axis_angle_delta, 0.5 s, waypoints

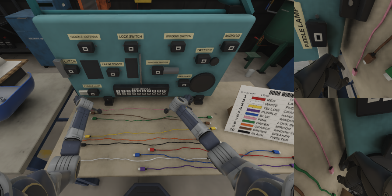R 623 -299 53, -1 -71 -71, 100 -2 0, 14, tips 15 26 124, 15 67 125, 6 44 74, -10 40 66, -21 39 60. L 611 474 54, -4 71 -71, -100 -6 0, 14, tips 15 -26 124, 16 -67 125, 6 -44 74, -10 -41 66, -22 -39 59. Base. Head 0 48. Camera 112 0 710, 67 0 -74, 0 -100 0

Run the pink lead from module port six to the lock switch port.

right position: 0.2 0.0 -4.3; rotation: 0.06 -0.03 -1.00 5.8; thumb: 0.0 0.0 0.0; index: 0.0 0.0 0.0; middle: 0.0 0.0 0.0; little: 0.0 0.0 0.0
left position: 0.2 -0.2 -4.4; rotation: 0.04 0.02 1.00 7.5; thumb: 0.0 0.0 0.0; index: 0.0 0.0 0.0; middle: 0.0 0.0 0.0; ring: 0.0 0.0 0.0; little: 0.0 0.0 0.0
base: 0.0 0.0 0.0
head: 0.2 -0.1
